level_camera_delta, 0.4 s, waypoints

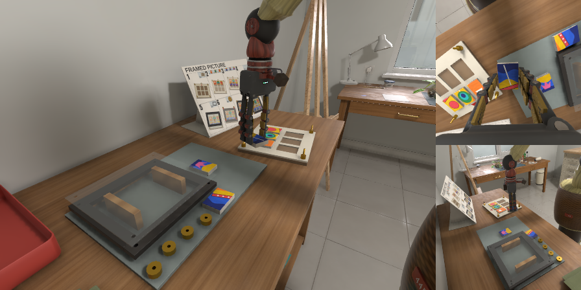R 104 261 603, -1 100 -1, -83 -1 -56, 49. Base. Camera 1218, -1 44 90, 100 1 0

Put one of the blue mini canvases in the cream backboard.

R624500616500455500495 B500500500
